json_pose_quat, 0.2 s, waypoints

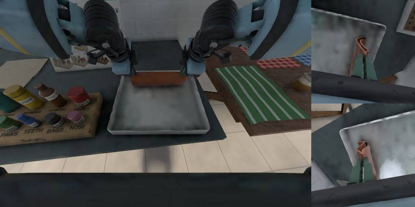R 579 -115 108, 43 9 -90, -90 1 -43, 5. L 579 96 109, 43 -9 -90, 90 1 43, 5. Base. Head 0 54. Camera 221 0 385, 58 0 -81, 0 -100 0
{"right": {"position": [0.579, -0.115, 0.108], "rotation": [0.189, -0.694, 0.684, -0.123], "gripper": 0.005}, "left": {"position": [0.579, 0.096, 0.109], "rotation": [0.190, 0.694, 0.684, 0.125], "gripper": 0.005}, "base": [0.000, 0.000, 0.000], "head": [0.000, 0.950]}

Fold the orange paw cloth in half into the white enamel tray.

{"right": {"position": [0.576, -0.115, 0.105], "rotation": [0.195, -0.693, 0.682, -0.129]}, "left": {"position": [0.577, 0.096, 0.107], "rotation": [0.199, 0.692, 0.681, 0.134], "gripper": 0.004}}
